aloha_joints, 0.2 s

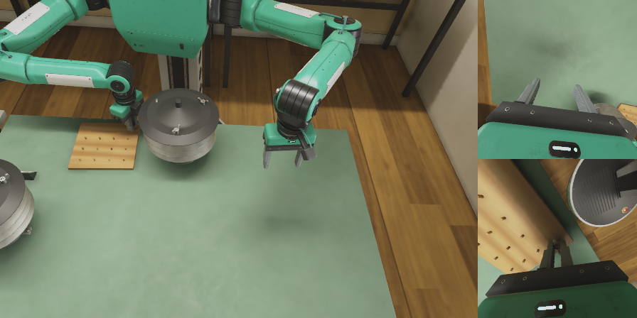R joints 81 28 -92 123 -101 89 -156, 414 -47 32, -1 0 -100, -95 32 1, 12. L joints 110 54 -99 78 -81 99 -144, 654 437 243, 0 1 -100, 22 -98 -1, 70. Torso joints 552. Camera 1215 336 945, -62 -1 -79, -11 99 8
[1.916, 0.946, -1.736, 1.363, -1.409, 1.725, -2.512, 0.64, 1.406, 0.486, -1.609, 2.151, -1.755, 1.550, -2.722, 0.11, 0.552]

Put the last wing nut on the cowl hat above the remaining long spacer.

[1.916, 0.946, -1.736, 1.363, -1.409, 1.725, -2.512, 0.64, 1.459, 0.483, -1.558, 2.161, -1.673, 1.589, -2.715, 0.00, 0.552]
